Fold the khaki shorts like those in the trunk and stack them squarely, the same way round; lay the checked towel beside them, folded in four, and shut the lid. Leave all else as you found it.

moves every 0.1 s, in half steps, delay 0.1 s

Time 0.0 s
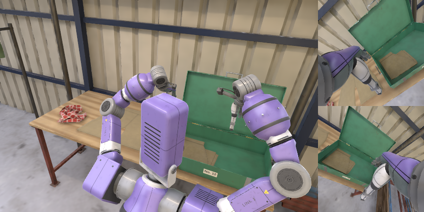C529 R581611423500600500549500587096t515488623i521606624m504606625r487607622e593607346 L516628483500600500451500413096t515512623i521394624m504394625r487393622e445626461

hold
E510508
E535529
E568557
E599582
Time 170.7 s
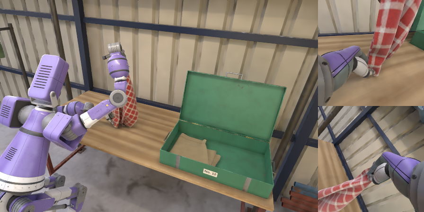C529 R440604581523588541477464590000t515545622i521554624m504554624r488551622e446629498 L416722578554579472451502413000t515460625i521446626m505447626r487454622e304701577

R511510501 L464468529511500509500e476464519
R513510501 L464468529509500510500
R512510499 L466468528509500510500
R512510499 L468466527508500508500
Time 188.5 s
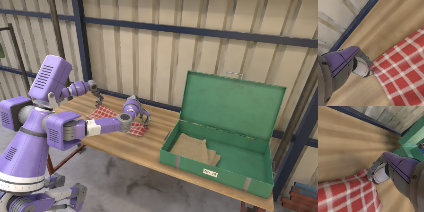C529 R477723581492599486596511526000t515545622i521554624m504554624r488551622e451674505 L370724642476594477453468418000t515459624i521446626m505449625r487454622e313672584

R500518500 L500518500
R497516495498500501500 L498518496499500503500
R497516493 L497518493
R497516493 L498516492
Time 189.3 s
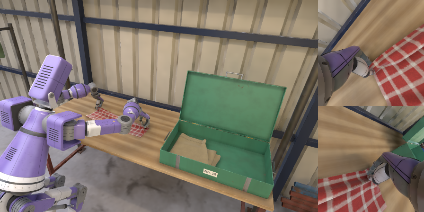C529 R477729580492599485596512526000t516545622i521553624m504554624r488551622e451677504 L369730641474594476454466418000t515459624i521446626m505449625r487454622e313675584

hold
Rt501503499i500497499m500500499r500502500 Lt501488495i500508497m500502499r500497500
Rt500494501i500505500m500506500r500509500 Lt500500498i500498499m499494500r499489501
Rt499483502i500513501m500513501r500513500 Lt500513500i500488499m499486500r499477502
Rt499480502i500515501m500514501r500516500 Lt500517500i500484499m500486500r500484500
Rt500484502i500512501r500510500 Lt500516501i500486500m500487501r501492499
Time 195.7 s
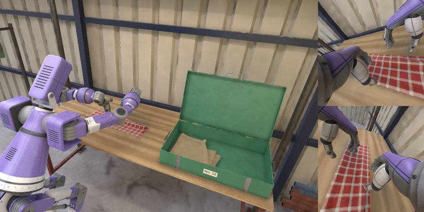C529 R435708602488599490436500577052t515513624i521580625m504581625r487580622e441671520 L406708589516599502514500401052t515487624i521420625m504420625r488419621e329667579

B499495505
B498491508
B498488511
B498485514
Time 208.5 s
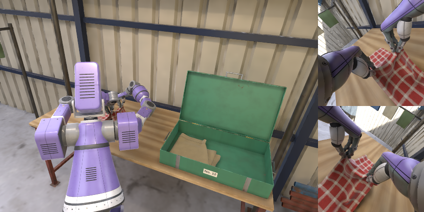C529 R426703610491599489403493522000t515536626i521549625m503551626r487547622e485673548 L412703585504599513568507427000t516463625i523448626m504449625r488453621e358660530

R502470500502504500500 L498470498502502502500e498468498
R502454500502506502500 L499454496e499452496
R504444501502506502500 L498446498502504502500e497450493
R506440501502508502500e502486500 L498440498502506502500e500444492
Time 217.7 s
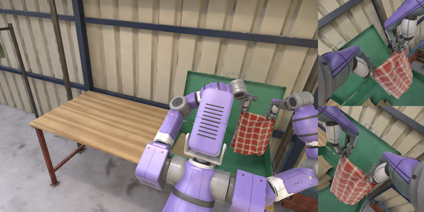C529 R650633473494598521513480597000t513537625i521548625m503551626r487547622e663645390 L622633485519598510439520423000t517462625i523447626m504449625r488453621e531625473

hold
hold
hold
hold
R500500500 L500500500 E499499
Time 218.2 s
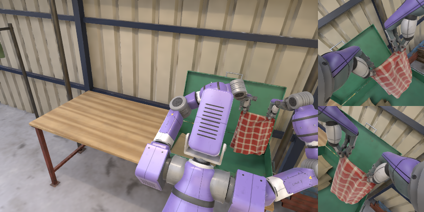C529 R649633474494598521513480597000t513537625i521548625m503551626r487547622e663645390 L622633485519598510439520423000t517462625i523447626m504449625r488453621e531625473

E486493
E463481
E442469
E437466
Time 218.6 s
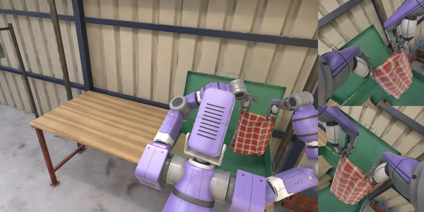C529 R649633474494598521513480597000t513537625i521548625m503551626r487547622e663645390 L622633485519598510439520423000t517462625i523447626m504449625r488453621e531625473

E453475
hold
hold
hold
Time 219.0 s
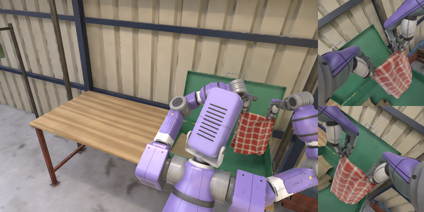C529 R649633474494598521513480597000t513537625i521548625m503551626r487547622e663645390 L622633485519598510439520423000t517462625i523447626m504449625r488453621e531625473

hold
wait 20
R505500509502500499500 L503500510502500499500
R508502519504500499500 L507502520504500499500
R513504531506500498500 L509504532506500498500
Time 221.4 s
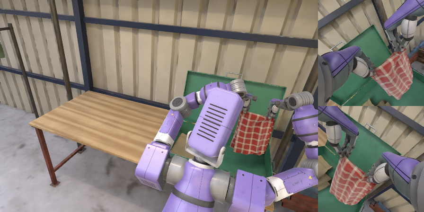C529 R650633475494597522513479597000t513537625i521548625m503551626r487547622e663646391 L623633487520597511439521423000t517462625i523447626m504449625r488453621e531625473

R515504537507500496500 L512506539507500496500
R515506540507500496500 L514506541507500496500
R517508541507502496500 L514508541509500498500
R518510540509502495500 L514508541510500497500
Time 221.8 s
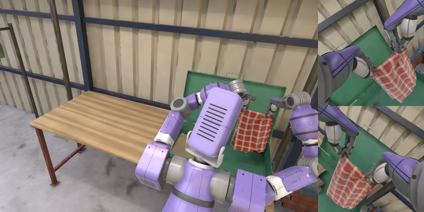C529 R653634483496596527513474596000t513537625i521548625m503551626r487547622e662647394 L625635495522596516439526425000t517462625i523447626m504449625r488453621e532628474

R517510538509500495500 L514510541509500495500
R517512538510500497500 L512512542509500495500
R517512538510502497500 L512512542510500497500
R517514538509502495500 L514514541510500497500
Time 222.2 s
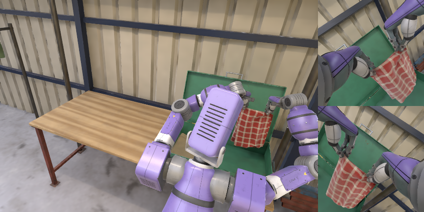C529 R657637493499594534512467594000t513537625i521548625m503551626r487547622e662649398 L629637505525594523440533427000t517462625i523447626m504449625r488453621e533631475

R517514538510500494500 L514516541510500497500e501512504
R517518538510500497500 L514516541509500495500e501510504
R517518535509502498500 L514518538507500496500
R517520535507502496500 L514522538506500498500
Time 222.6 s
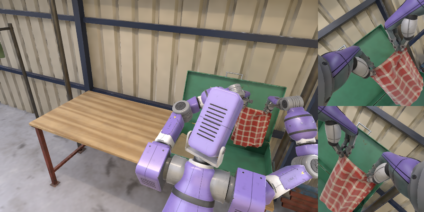C529 R660640500502592539511461591000t513537625i521548625m503551626r487547622e661651401 L632640512527592528441539429000t517462625i523447626m504449625r488453621e534633476

R517522535505500496500 L513522536506500498500
R516526534506500498500e498508513 L513524536506500498500
R516528534506500498500e498506510 L514526535506500498500
R517526530506500498500e498510510 L512528532506500498500
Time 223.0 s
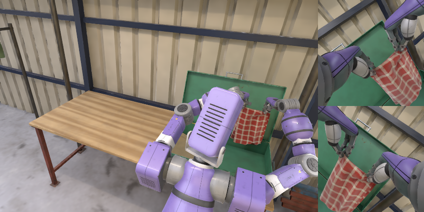C529 R664646509504590543510457590000t513537625i521548625m503551626r487547622e660654404 L636646521528590532441543431000t517462625i523447626m504449625r488453621e538638476

R515530530506500498500 L512532532506500498500e504512502
R513534528506502498500 L510534531506500498500
R512536524506502498500 L509534523507500496500
R509540516506500498500 L506542516
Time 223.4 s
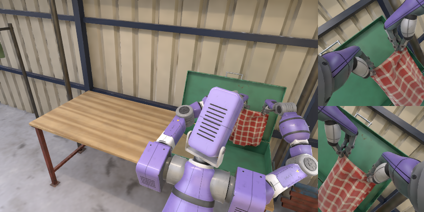C529 R666652515505589546510454588000t513537625i521548625m503551626r487547622e660656406 L638652527530589535442546433000t517462625i523447626m504449625r488453621e539640476

R505542509 L502542512
R504544505 L501544507502500499500
R504544502 L501544504
R502544499 L498546501498498501500
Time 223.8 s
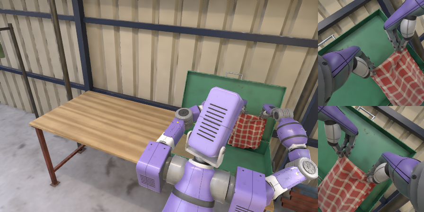C529 R667661517506588548509452587000t513537625i521548625m503551626r487547622e660661405 L639661529531588537443548434000t517462625i523447626m504449625r488453621e538646478

R498542491497500500500 L496542495
R494538481496500501500 L491538484496500501500e483512511
R491536474494500502500 L488534476496500501500e479508513
R488532471 L487532472496500501500e481504511
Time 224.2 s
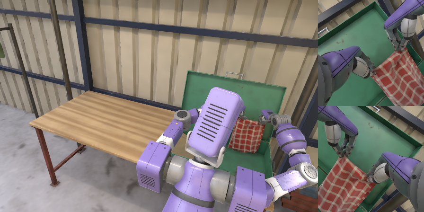C529 R666670514505589546510454588000t513537625i521548625m503551626r487547622e662666402 L638670526530589535443546433000t517462625i523447626m504449625r488453621e536650480

R488530468496500501500 L485530470494500502500e481510511
R488530468494500502500 L485528470493500504500e484508509
R487534469491500505500 L485534470493500504500
R490528469491500505500 L485528470493500504500
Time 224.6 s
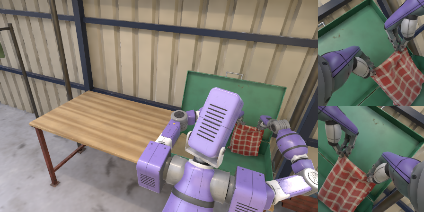C529 R664677508504590543510457590000t513537625i521548625m503551626r487547622e664668396 L636677520529590532442543431000t517462625i523447626m504449625r488453621e532652483

R488532468493500504500 L485530470493500504500
R488530468493500504500 L487528469493500504500
R487530466493500504500 L487530469493500504500
R487528466493500504500 L485528470493500504500
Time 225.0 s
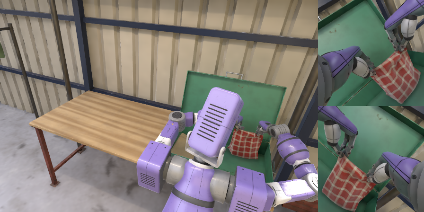C529 R660684500501593538511462592000t513537625i521548625m503551626r487547622e665670389 L632684512527593526441537428000t517462625i523447626m504449625r488453621e529655485

R487530466493500504500 L484528469493500504500
R487528466491500502500 L486528468493500504500e493504504
R487528466491500502500 L487528469494500505500
R488528468493500504500 L485526470493500504500
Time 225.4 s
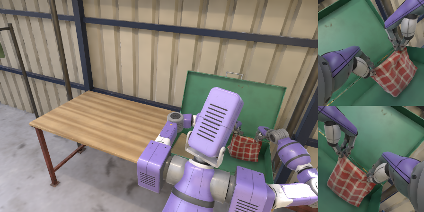C529 R657689494500594533512467594000t513537625i521548625m503551626r487547622e666671384 L629689506525594522440533427000t517462625i523447626m504449625r488453621e527657485

R488528468491502505500 L484528469491500505500
R487530466490500503500 L484528469491500505500
R487528466490500503500 L487528469491500505500
R487528466491500505500 L487528469491500505500
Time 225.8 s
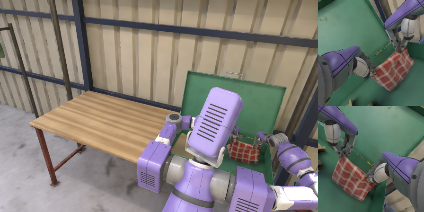C529 R654695487498596528513473595000t513537625i521548625m503551626r487547622e666671379 L626696499522596517439527425000t517462625i523447626m504449625r488453621e526659486

R487528466491500505500 L486526468491500505500e496502501
R487526466490500503500 L484526469491500505500
R487528466490500503500 L486526468490500503500
R487528466490500503500 L487528469490500503500
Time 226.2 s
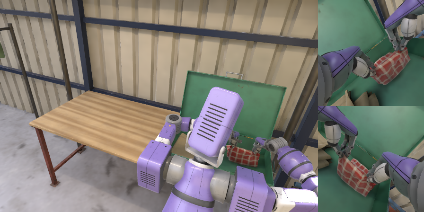C529 R651701480495598521514479597000t513537625i521548625m503551626r487547622e666671374 L623701492519598511439520424000t517462625i523447626m504449625r488453621e525661486

R488526468490500503500 L487526469491500505500
R491520474493500504500 L489520475493502504500
R494514481494502502500 L491512484
R495508488 L495506491497500503500
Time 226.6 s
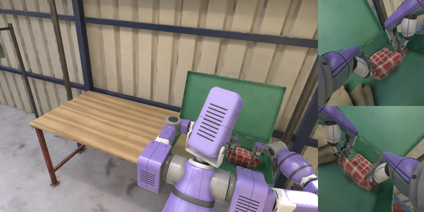C529 R649706474492598516514486598000t513537625i521548625m503551626r487547622e666671369 L620707485517598504438514423000t517462625i523447626m504449625r488453621e524664487

R499502496498500501500
hold
R502500499
R500502497 L500500500
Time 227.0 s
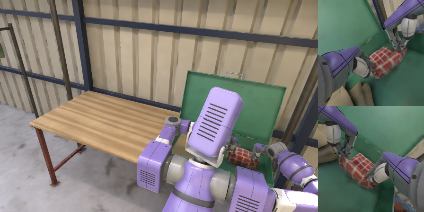C529 R648707473492598515514486598000t513537625i521548625m503551626r487547622e666671369 L620707485516599504438513422000t517462625i523447626m504449625r488453621e524664487

R499506493497500500500 L496504495
R497510487496500501500 L494510490497500500500
R493514480494500502500 L493516482494500502500
R492520475494500502500 L491518477494500502500
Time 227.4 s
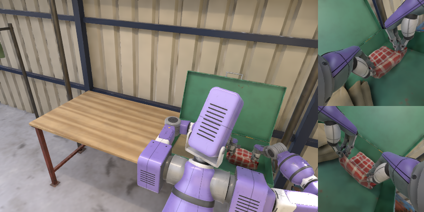C529 R647708471491599513514488598000t513537625i521548625m503551626r487547622e666671368 L619709483516599502438512422000t517462625i523447626m504449625r488453621e524665487

R491522474494500502500 L489520475494500502500
R489522472493500504500 L488522476493500504500e500504500
R489522472490500503500 L489522475491500505500
R491522474490500503500 L489520475493500504500
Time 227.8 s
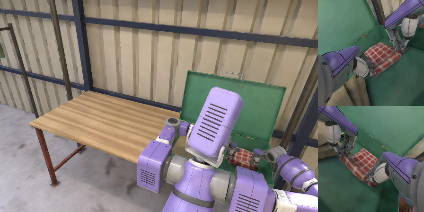C529 R645713466489599508514493599000t513537625i521548625m503551626r487547622e666671365 L617713478514599497438506422000t517462625i523447626m504449625r488453621e524667487

R491522474491500502500 L489522475493502504500
R491524474490502503500 L488524476491502505500
R491524474491502505500 L488526476491500505500
R491524477493500504500 L491524477493500504500
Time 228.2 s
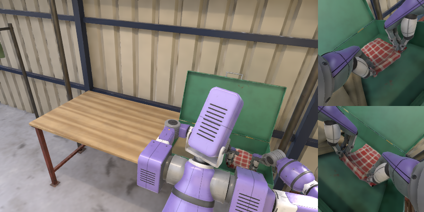C529 R643718460486599502515500599000t513537625i521548625m503551626r487547622e666670363 L615718472511599491438500422000t517462625i523447626m504449625r488453621e523670487

R492526475494500502500 L491524477494500502500
R492526475494500502500 L489524478494500502500
R493520480494500502500 L491520484494500502500
R495514488494500502500 L495514488494500502500
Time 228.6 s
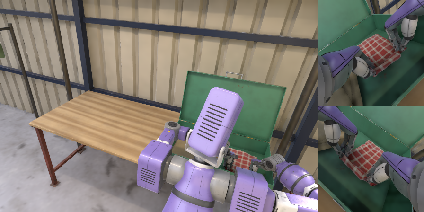C529 R641723455484599498515504599000t513537625i521548625m503551626r487547622e665670360 L612723467509599487438495422000t517462625i523447626m504449625r488453621e523673486

R499508493496500501500 L498508494
hold
R500500497
hold
L500500500
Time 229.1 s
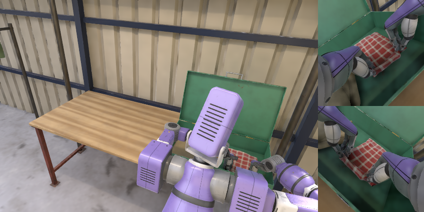C529 R640724454483599496515506599000t513537625i521548625m503551626r487547622e665670359 L612725466508598485438493422000t517462625i523447626m504449625r488453621e523674486

R499508496 L497508497
R497516490497500500500 L496516493498500501500e500502500
R497520487496500501500 L495518491
R498520488 L495518491498500501500
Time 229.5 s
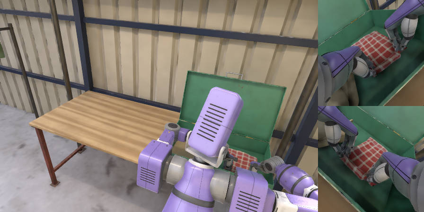C529 R639727453483598495514508599000t513537625i521548625m503551626r487547622e665671359 L611727465508598484438492422000t517462625i523447626m504449625r488453621e523675486

R499512493 L496512493
hold
L500502500
hold
Lt500481493
Rt503514495i499496498m501499498r500505500 Lt500488495i498506497m500500498r499495501
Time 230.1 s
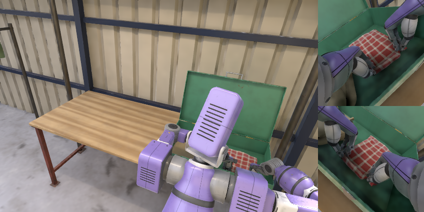C529 R639728452483598494514508599000t513537625i521548625m503551626r487547622e665671358 L611728464508598484438492422000t517462625i523447626m504449625r488453621e523676486

Rt502500498i500509501m501509499r500511500 Lt499502498i498494499m499490499r499485501
Rt502490499i500517502m501513500r499522502 Lt498511500i499486500m500487500r500483500
Rt502487500i500519500m501515500r500516500 Lt498514501i499486499m500486501
Ri500514499m500510500 Lt499511501r501492500
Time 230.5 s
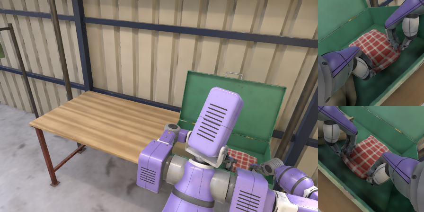C529 R639729452483598494514508599012t515533624i521559626m504561626r487563623e665671358 L611729464508598484438492422014t515467624i522438626m504438625r487438622e523676486

Rt500496500i500505499 Li499497500m500496500r500495500
Rm500501500 Lt500501500
Li500501500
hold
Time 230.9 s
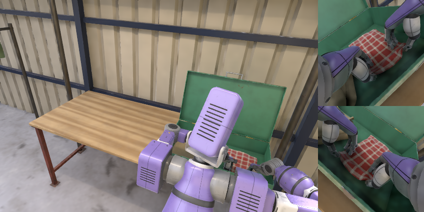C529 R639729452483598494515508599027t515526624i521568625m504568625r487568622e665671358 L611729464508598484438492422027t515474624i521432625m504432625r487431622e523676486

hold
R500484500 L500484500
R501466502 L501466502
R501448502 L501448502
R501438504 L501438504e503460503
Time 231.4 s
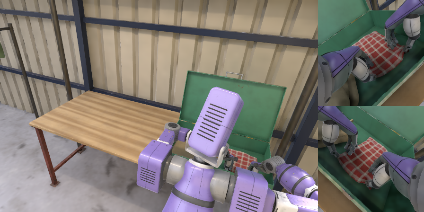C529 R639724452483598494515508599027t515526624i521568625m504568625r487568622e665670358 L611724464508598484438492422027t515474624i521432625m504432625r487431622e523674486

R504434505502506499500 L499434508503496500500e503454503
R505436506505510496500 L495434515506490500500
R507436505505512493500 L490436519507488502500
R507440505505512493500 L485440523508488501500
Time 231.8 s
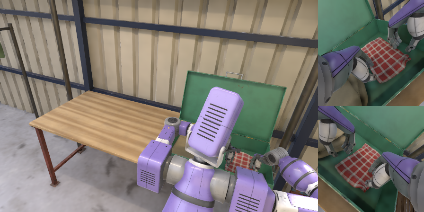C529 R641708453485599498521505598027t515526624i521568625m504568625r487568622e665667359 L610708467508599487443494418027t515474624i521432625m504432625r487431622e524664487

R510442505505510496500 L481440527507490499500
R510442505505510496500e504484505 L476442528506490500500
R510444502505510496500 L475444529506490500500
R512442498506510495500 L471444527507492499500e477460501
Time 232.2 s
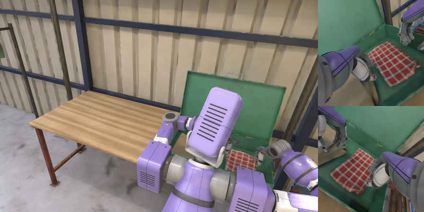C529 R642697454488599502528501596027t515526624i521568625m504568625r487568622e665665359 L606697473509599492449498414027t515474624i521432625m504432625r487431622e521659488

R515448496505508496500 L468448527507494499500
R518450493505506496500 L464450528506496498500
R519454492506506498500 L461454528506496498500
R523454491506506498500 L457454529506496498500
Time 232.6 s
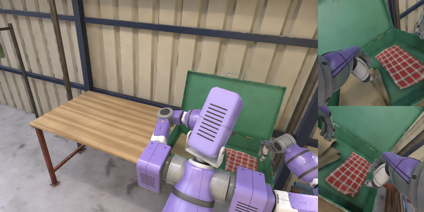C529 R647684453492599507534496594027t515526624i521568625m504568625r487568622e665662358 L598684480511599498453504412027t515474624i521432625m504432625r487431622e512651489

R525458489504506499500 L457458529506498498500
R525462486504506499500 L455462530504498499500
R527462485506506498500 L452462530504498499500e446484498
R527464485 L454464529504498499500e449482496
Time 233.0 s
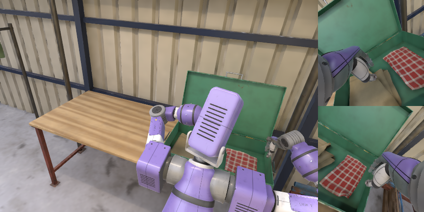C529 R652675450493599512538492592027t515526624i521568625m504568625r487568622e665661355 L588675487513599503454508411027t515474624i521432625m504432625r487431622e501648489

R521472487503504497500 L463472521503498497500
R515482493 L476480515502498499500
R509490498 L487490509
hold
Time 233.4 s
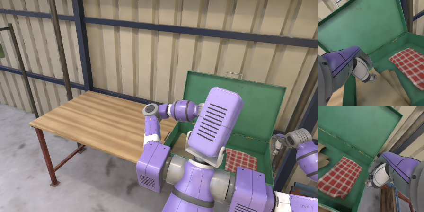C529 R656671448495599513540490591027t515526624i521568625m504568625r487568622e664660354 L582671490514599504456510411027t515474624i521432625m504432625r487431622e495646488

R500500500
hold
E502498
E510481
E523454
E536428
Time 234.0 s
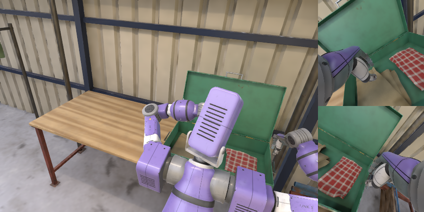C529 R656671448495599513540490591027t515526624i521568625m504568625r487568622e664660354 L582671490514599504456510411027t515474624i521432625m504432625r487431622e494646488

E542417
E536428
hold
hold
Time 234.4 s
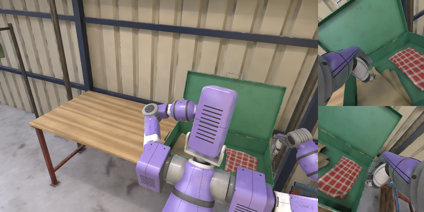C529 R656671448495599513540490591027t515526624i521568625m504568625r487568622e664660354 L582671490514599504456510411027t515474624i521432625m504432625r487431622e494646488

hold
hold
hold
hold
hold
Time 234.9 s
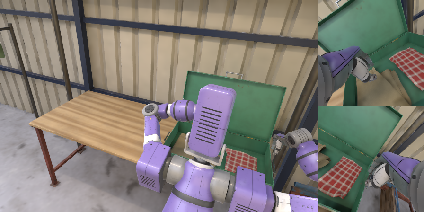C529 R656671448495599513540490591027t515526624i521568625m504568625r487568622e664660354 L582671490514599504456510411027t515474624i521432625m504432625r487431622e494646488

L479500507
L455500513
L430500518
L412500523498500501500
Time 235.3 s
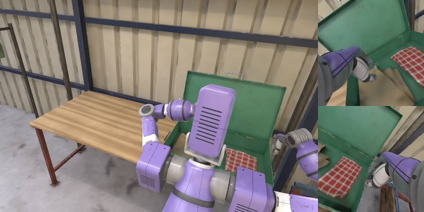C529 R656671448495599513540490591027t515526624i521568625m504568625r487568622e664660354 L575671492514599504456510411027t515474624i521432625m504432625r487431622e489647488

L404500525e401516474
L404500525496500502500e404512466
L407498522
L409500521
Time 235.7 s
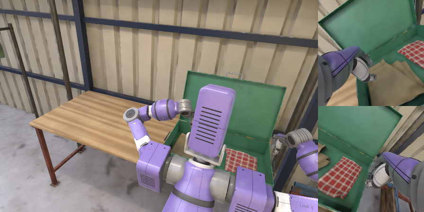C529 R656671448494599513540490591027t515526624i521568625m504568625r487568622e664660354 L555671497513599503456508411027t515474624i521432625m504432625r487431622e469651483

L404500521498500501500
L404500521496500502500
L406500520496502502500
L406500520496502502500
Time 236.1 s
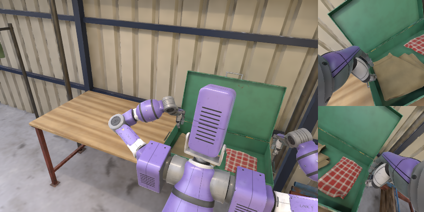C529 R656671448494599513540490591027t515526624i521568625m504568625r487568622e664660354 L532671502512599501455506411027t515474624i521432625m504432625r487431622e447656469

L405500518496502502500
L404500516496502505500
L405500514496504505500
L405500514
